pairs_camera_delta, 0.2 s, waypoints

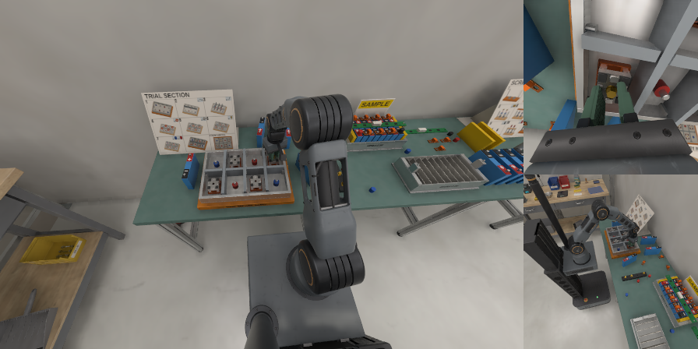R 57 -93 819, 0 56 83, -90 36 -24, 22. Base. Head -5 56. Camera 718, 0 -56 -83

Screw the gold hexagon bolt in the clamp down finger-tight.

position x=+0 y=+0 z=+0 rotation rx=+0.0 ry=-2.0 rz=-2.9 | base forward=+0 left=+0 turn_left=+0.0 | head pan=-0.1 tilt=-0.1
